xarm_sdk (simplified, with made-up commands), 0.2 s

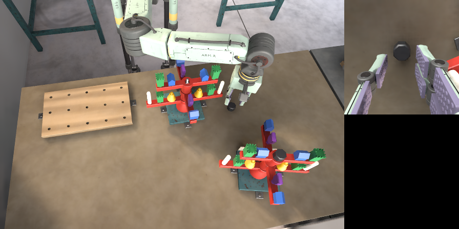R 735 272 67, 0 0 -100, -40 -92 0, 38. Camera 1126 -23 776, -45 8 -89, 13 99 2
arm.set_servo_cartesian([735.0, 272.2, 66.8, 180.0, 0.2, -23.4])
arm.set_gripper_position(269)

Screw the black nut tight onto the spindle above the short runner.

arm.set_servo_cartesian([735.1, 272.4, 56.9, 180.1, 0.2, -23.5])
